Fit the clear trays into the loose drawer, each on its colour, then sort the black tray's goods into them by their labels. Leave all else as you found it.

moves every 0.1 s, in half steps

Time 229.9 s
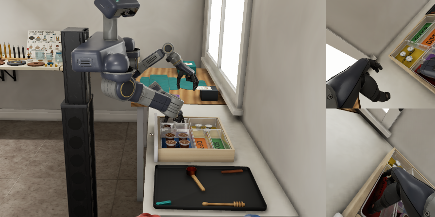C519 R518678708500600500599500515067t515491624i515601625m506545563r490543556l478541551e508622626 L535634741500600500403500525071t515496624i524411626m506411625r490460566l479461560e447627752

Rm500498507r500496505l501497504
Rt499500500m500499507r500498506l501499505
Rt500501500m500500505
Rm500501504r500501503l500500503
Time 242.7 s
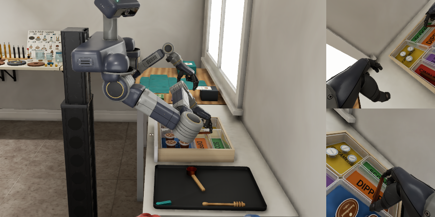C519 R544660651500600500599500513059t515496625i515596626m506545563r490542556l478541551e522623570 L535634741500600500403500525071t515496624i524411626m506411625r490460566l479461560e447627752

R451498589e510498599
R451498589e504496600
R450500591e497492600
R450498591e489490600
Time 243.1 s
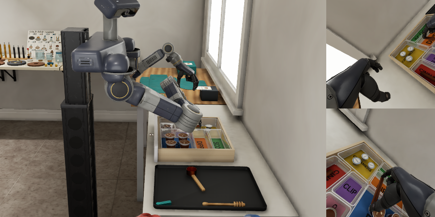C519 R534661672500600500599500513059t515496625i515596626m506545563r490542556l478541551e524622592 L535634741500600500403500525071t515496624i524411626m506411625r490460566l479461560e447627752

R451498589e481488598
R451500589e475486597
R451498589e468484595
R454500585e463484588
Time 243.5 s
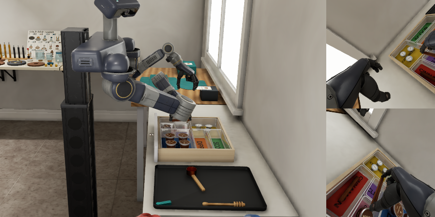C519 R523660692500600500599500513059t515496625i515596626m506545563r490542556l478541551e518619614 L535634741500600500403500525071t515496624i524411626m506411625r490460566l479461560e447626752

R463508563t500515501r499501500
R476516539
R489512518
hold
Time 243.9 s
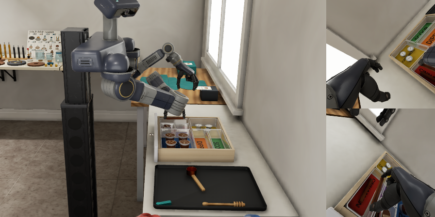C519 R518663703500600500599500513059t515496624i515596626m506545563r490543556l478541551e513618623 L535634741500600500403500525071t515496624i524411626m506411625r490460566l479461560e447627752

hold
hold
hold
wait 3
R499500496
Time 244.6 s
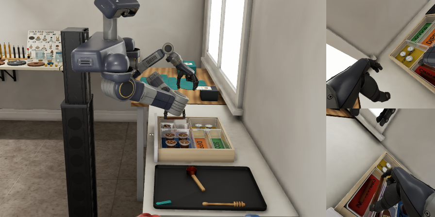C519 R518663703500600500599500513059t515496624i515596626m506545563r490543556l478541551e513618623 L535634741500600500403500525071t515496624i524411626m506411625r490460566l479461560e447627752

hold
hold
hold
R494516499
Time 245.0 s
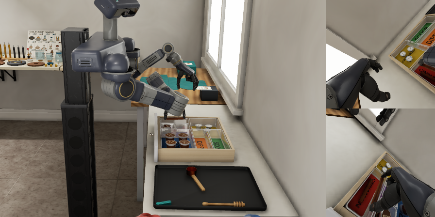C519 R518664702500600500599500513059t515496624i515596626m506545563r490543556l478541551e513618623 L535634741500600500403500525071t515496624i524411626m506411625r490460566l479461560e447627752

R494536500498500500500
R496548499
R496550499
R499542498
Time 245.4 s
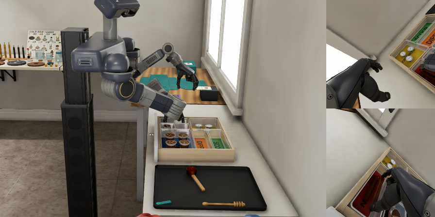C519 R517674703500600499599500513059t515496624i515596626m506545563r490543556l478541551e511622623 L535634741500600500403500525071t515496624i524411626m506411625r490460566l479461560e447627752

R499530498e497506497
R499516498
hold
hold
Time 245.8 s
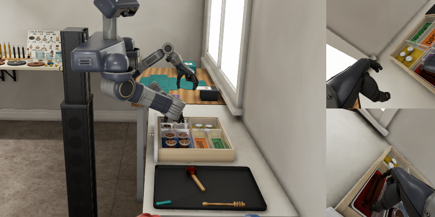C519 R517676703501600499599499513059t515496624i515596626m506545563r490543556l478541551e510623623 L534633741500600500403500525071t515496624i524411626m506411625r490460566l479461560e447626752

hold
hold
R499500498500500500500
hold
hold
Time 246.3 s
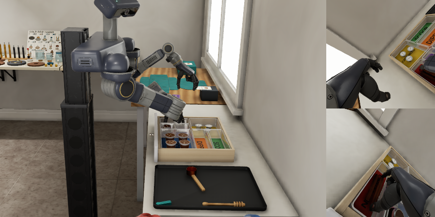C519 R517676703501600498599499513059t515496624i515596626m506545563r490543556l478541551e510623623 L535634741500600500403500525071t515496624i524411626m506411625r490460566l479461560e447627752

hold
R499498498500500500500
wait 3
Ri501486501
Rt500507501i500493501
Rt500499500i500501500
Rt500498500i500502500
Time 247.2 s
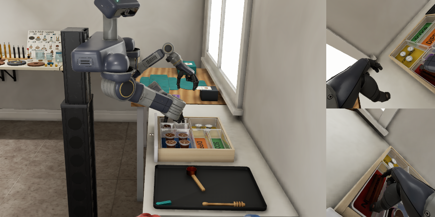C519 R518676702501600498599499513060t515495624i515597625m506545563r490543556l478541551e510623623 L535634741500600500403500525071t515496624i524411626m506411625r490460566l479461560e447626752

Rt500497500i500502500
Rt500497500i500503500
Rt500496499i500504499m500499503r500499502l500499501
Ri500503499m500499507r501496504l500499503
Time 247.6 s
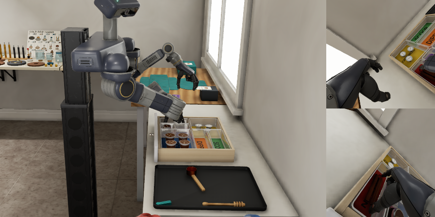C519 R517676702501600498599499513067t515491624i515602625m506544563r490542556l478541551e510623623 L535634741500600500403500525071t515496624i524411626m506411625r490460566l479461560e447626752

Ri500502499m500499509r500498508l501497504
Ri500504499r500499507l501499505
Rm500500504r500500506
Rm500500502r500500507l500500502
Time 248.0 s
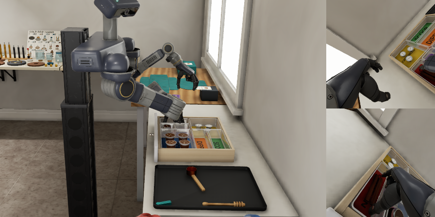C519 R517676702502600498599499513068t515489623i515602625m506543572r490539565l479539557e510623623 L535634741500600500403500525071t515496624i524411626m506411625r490460566l479461560e447626752

Rm500500502r500501506l500500502
hold
Rr500501503l500500502
Rr500501502
hold
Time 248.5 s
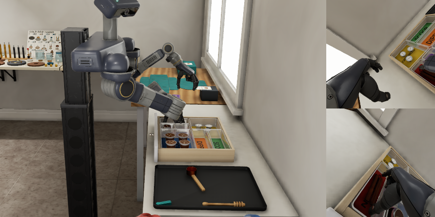C519 R517676702502600498599499513069t515490623i515604624m506543574r490541570l478539560e510623623 L535634741500600500403500525071t515496624i524411626m506411625r490460566l479461560e447626752

hold
Rr500501500
hold
Rr499501499
Rr499500498
Rr499500498
Rr500500497
Rr500500497
Rr500500497
Rr501499497
hold
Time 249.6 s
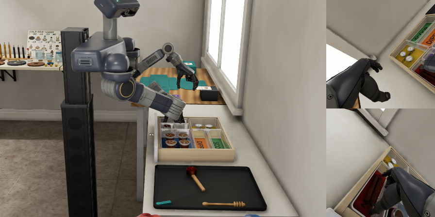C519 R518676702502600498599499513069t515490623i515604624m506543574r490541565l478539560e510623623 L535634741500600500403500525071t515496624i524411626m506411625r490460566l479461560e447626752

hold
Rr500499499
Rr500499500
hold
Rr500500501
hold
hold
hold
Rr499500501
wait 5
Rr500501501
hold
hold
Rr501500500
hold
hold
hold
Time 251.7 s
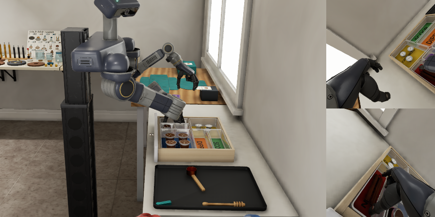C519 R518676702502600498599499513069t515490623i515604624m506543574r490540566l478539560e510623623 L535634741500600500403500525071t515496624i524411626m506411625r490460566l479461560e447626752

hold
hold
Rr499500500
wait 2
R498498500t500502500i500499500
R496480499503498503500t500513501i500491501
R496458499t500516501i500488501
R499426496t500514500
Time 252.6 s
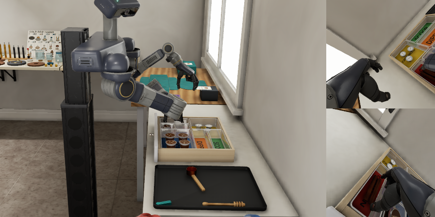C519 R517672703500600500599500514052t515501624i515593627m506543574r490540566l478539560e511622623 L535634741500600500403500525071t515496624i524411626m506411625r490460566l479461560e447626752

R499408487500496500500t500512500i500496498e523462498
R503430464500482500500t500507500i500493499
R506466437500468500500t500506500i500490499
R507490423500462500500t500505500i500497500
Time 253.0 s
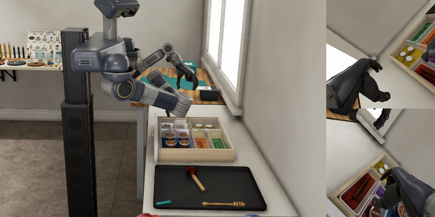C519 R518657695501600500596499527036t515512624i515584625m506543574r490540566l478539560e518618614 L535634741500600499403500525071t515496624i524411626m506411625r490460566l479461560e447627752

R507498423500462500500t500501500i500498500
R507500425500462502500t500501500i500496500e526508399
R504500427500462502500t501506499i501489499m500500498r500500498l501500498e518506395
R506500427500464500500t500501500i500498500m500501500r501500500l501500500e510506393
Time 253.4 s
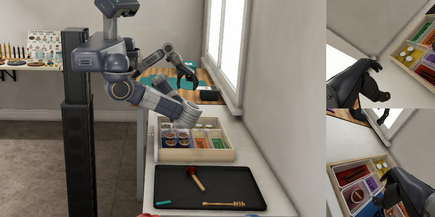C519 R520657679500600500584500554029t515516624i515577625m506543574r490540566l478539559e524621591 L535633741500600500403500525071t515496624i524411626m506411625r490460566l479461560e447627752

R507500425500464500500t500498500m500500501e503502391
R505498425500462502500r500500501l500500501
R505498425500462502500i500502500
R507500425500462500500
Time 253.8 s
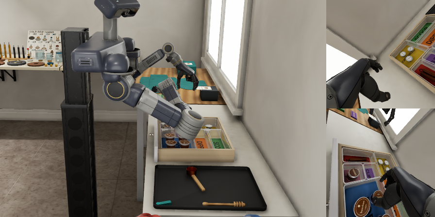C519 R521657662500600500566500576032t515514624i515579625m506543575r490540566l479539560e523621567 L535634741500600500403500525071t515496624i524411626m506411625r490460566l479461560e447627752

R507500425500462500500e471484396
R508498426500462500500
R508498426500462502500
R507500425500462502500
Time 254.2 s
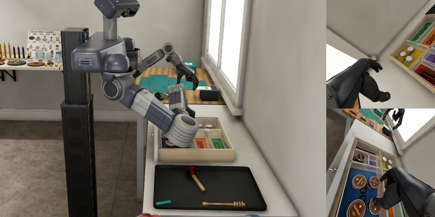C519 R523657646499600500541500591033t515514624i515580625m506543575r490540566l479539560e515617544 L535634741500600500403500525071t515496624i524411626m506411625r490460566l479461560e447627752

R507500425498462500500
R507500425498462500500
R508500426500462500500
R507500425500462502500e456486454
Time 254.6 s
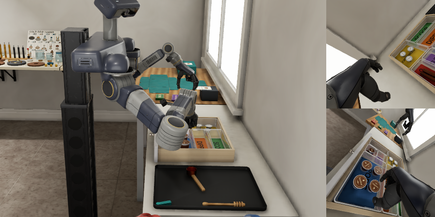C519 R525657632499600500517500599033t515514624i515580625m506543575r490540566l479539560e504613529 L535634741500600500403500525071t515496624i524411626m506411625r490460566l479461560e447627752

R507500425498460501500e464488464
R506498427498460500500e468494473
R506498427500462500500e470498478
R506500427500462500500e475498483
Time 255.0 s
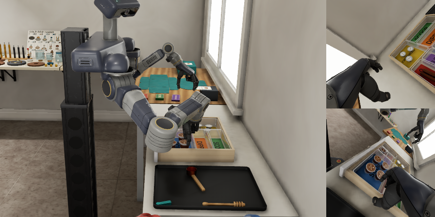C519 R527657614499600499485501599033t515514624i515580625m506543575r490540566l479539560e496612523 L535634741500600500403500525071t515496624i524411626m506411625r490460566l479461560e447627752

R506500427500460500500e483496487
R506500427500460500500e490492491
R507500425498462501500e494488492
R507504425498462501500e499488496
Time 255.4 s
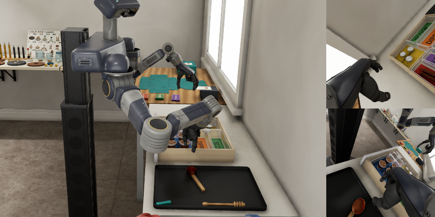C519 R528657597499600499456500590033t515514624i515580625m506543575r490540566l479539560e492610520 L535633741500600500403500525071t515496624i524411626m506411625r490460566l479461560e447627752

R505510431498464500500e497492495
R504528452498474500500e498502500
R503542474498486500500e501512504
R498532491e501512504
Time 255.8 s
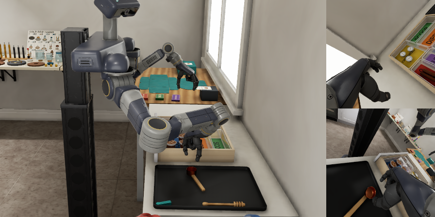C519 R530663586499600498440501580033t515514624i515580625m506543575r490540566l479539560e491611520 L535633741500600500403500525071t515496624i524411626m506411625r490460566l479461560e447627752

R499510498
R498500500500500500500
hold
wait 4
R498500501
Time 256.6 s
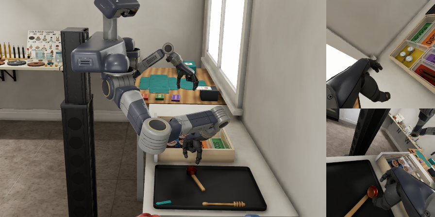C519 R530664586499600498439501579033t515514624i515580625m506543575r490540566l479539560e491612520 L535633741500600500403500525071t515496624i524411626m506411625r490460566l479461560e447627752

hold
hold
hold
R500514498502500499500
R501530496
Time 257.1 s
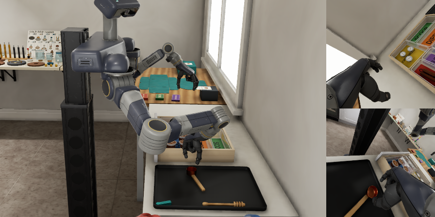C519 R530666586499600499439501579033t515514624i515580625m506543575r490540566l479539560e491613520 L535633741500600500403500525071t515496624i524411626m506411625r490460566l479461560e447627752

R499540496502498499500
R499542498
R498538500e497512503
R498528500
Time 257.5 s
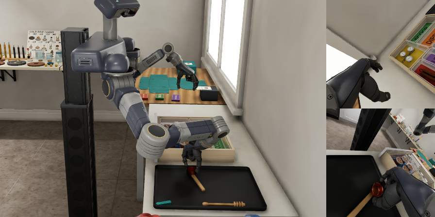C519 R530674586500600500438500579033t515514624i515580625m506543575r490540566l479539560e490617521 L535633741500600500403500525071t515496624i524411626m506411625r490460566l479461560e447627752

R498514500
hold
hold
Rt500505500i500496500
Rt500512500i500488500
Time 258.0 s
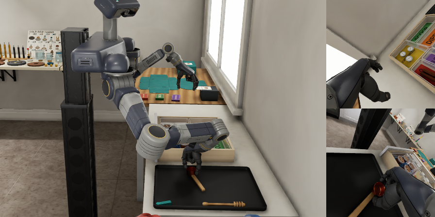C519 R530677586500600500438500579031t515515624i515579625m506543575r490540566l479539560e490617521 L535633741500600500403500525071t515496624i524411626m506411625r490460566l479461560e447627752

Rt500502500i500497500
Rt500506499i500495499m500500499r500500499l500500499
Rt500511498i501490498m500500497r500500497l501500497
Rt501518497i502484497
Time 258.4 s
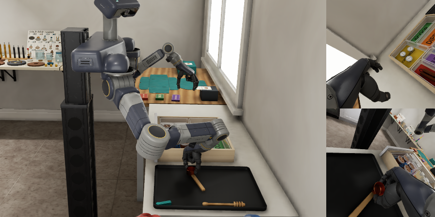C519 R530677586500600500438500579021t515522624i515572625m506543573r490540565l479539559e490617521 L535633741500600500403500525071t515496624i524411626m506411625r490460566l479461560e447627752

Rt501516497m500500497r500500497l501501497
Rt502516496i502483496m500500497r500500497l501500497
Rt501516496m500500497r500500497l500500498
Rm500500497r500500497l500500498
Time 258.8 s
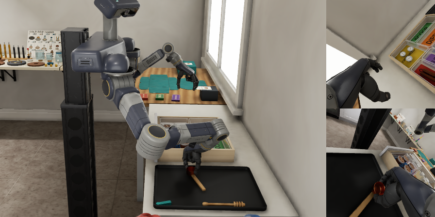C519 R530677586500600500438500579020t515523624i515572625m507543569r490540561l479539555e490617521 L535633741500600500403500525071t515496624i524411626m506411625r490460566l479461560e447627752

Rm500500497r500500497l500500498
R498496500
R500474500m500500497r500501498l500501498
R501450504500502500500
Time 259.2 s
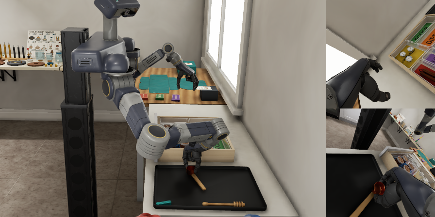C519 R530674586500600500438500579020t515523624i515572625m507543566r490540558l479540553e490617521 L535633741500600500403500525071t515496624i524411626m506411625r490460566l479461560e447627752

R509428523e523470500
R518420544500504500500t502516496m500501498r499501499l500501499e543464511
R530438568500508500500e557472527
R540464586500510500500e569484544
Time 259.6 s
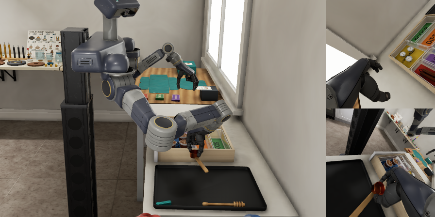C519 R534659595500600500441500581020t515523624i515572625m507544563r490541557l478541551e498610524 L535633741500600500403500525071t515496624i524411626m506411625r490460566l479461560e447627752

R546484596500510498500m500501499r500502499e572494557
R545496598500510498500e568496565
R545498598500510498500e563496570
R545500598500510498500e558498574
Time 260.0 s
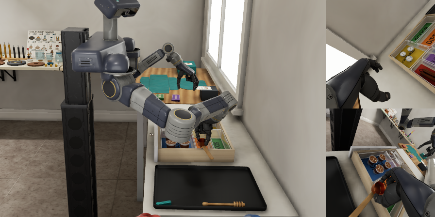C519 R545657617500600499448500585021t515523624i515572625m506545562r490543556l478541551e514608538 L535633741500600500403500525071t515496624i524411626m506411625r490460566l479461560e447627752

R545500598502510499500e554494580
R545500598502510499500e547494582
R544500596500510498500e543494589
R546500596500510498500e538490594
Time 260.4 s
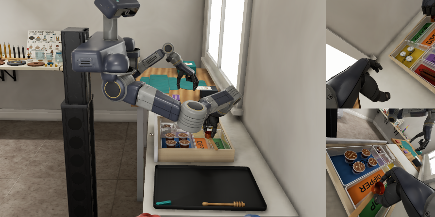C519 R555657639500600500454500589021t515523624i515572625m506545562r490543556l478541551e525607557 L535634741500600500403500525071t515496624i524411626m506411625r490460566l479461560e447627752

R546498596500510498500e531486599
R543500591500510498500e523488599
R532510568500508498500e513494580
R522518543500506498500
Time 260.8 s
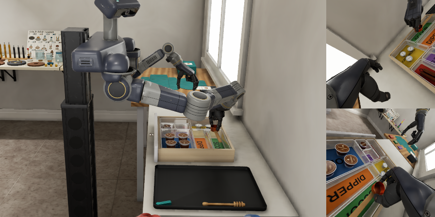C519 R564658659500600499460500592021t515523624i515572625m506545562r490543556l478541551e530605577 L535634741500600500403500525071t515496624i524411626m506411625r490460566l479461560e447627752

R512512517
R503504503
R499500498
hold
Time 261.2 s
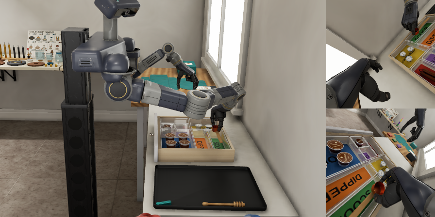C519 R566660662500600500461500592021t515523624i515572625m506545562r490543556l478541551e530605581 L535633741500600500403500525071t515496624i524411626m506411625r490460566l479461560e447627752

hold
hold
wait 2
R497498495
hold
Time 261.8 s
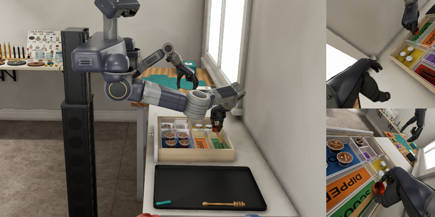C519 R566660662501600500462501592021t515523624i515572625m506545562r490543556l478541551e530605580 L535634741500600500403500525071t515496624i524411626m506411625r490460566l479461560e447627752

hold
hold
R499518498
R499538498502498500500
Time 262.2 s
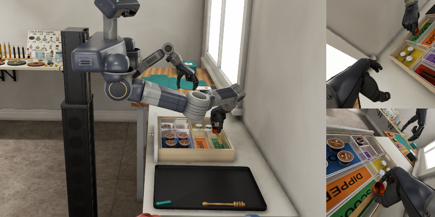C519 R566663662500600500461500592021t515523624i515572625m506545562r490543556l478541551e530606580 L535634741500600500403500525071t515496624i524411626m506411625r490460566l479461560e447627752

R499548498
R499548498
R499542498
R499530498
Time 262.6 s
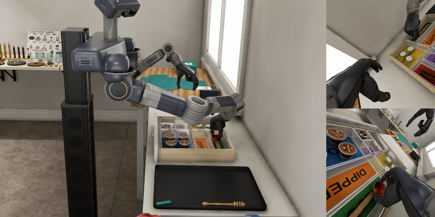C519 R566673661500600500461500592021t515523624i515572625m506545562r490543556l478541551e528612583 L535634741500600500403500525071t515496624i524411626m506411625r490460566l479461560e447627752

R499514498
R497504497
hold
hold
R498498500
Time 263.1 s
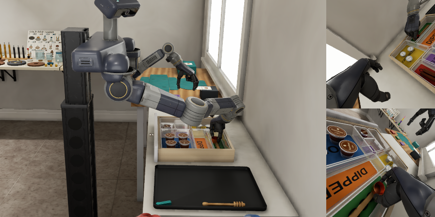C519 R566675661500600500461500592021t515523624i515572625m506545562r490543556l478541551e528613583 L535634741500600500403500525071t515496624i524411626m506411625r490460566l479461560e447627752

hold
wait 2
Rt501508499i501491499
Rt500499500i500499500
Rt500499500i500501500
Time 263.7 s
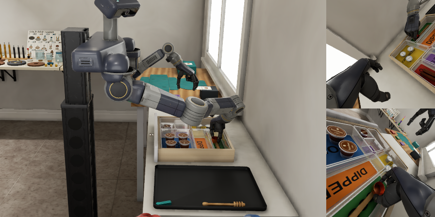C519 R566675662500600500461500592023t515521624i515573625m506545562r490543556l478541551e528613583 L535634741500600500403500525071t515496624i524411626m506411625r490460566l479461560e447627752

Rt500498500i500503500
Rt500497500i500503500
hold
Rt500497500m500499503r500499502l500499501
Rm500498507r500499504l500499503
Ri500501500m500499508r500497505l501497504
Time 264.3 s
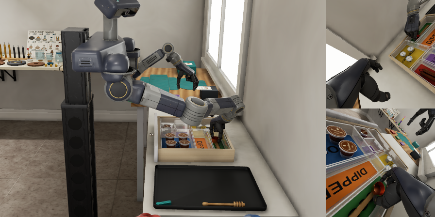C519 R566675662500600500461500592027t515518624i515576625m507544566r490542558l478540552e528613583 L535634741500600500403500525071t515496624i524411626m506411625r490460566l479461560e447627752

Rt500499500m500499507r500499506l501499505
Rm500500505
Rr500501503l500500502
Rr500500502l500500502
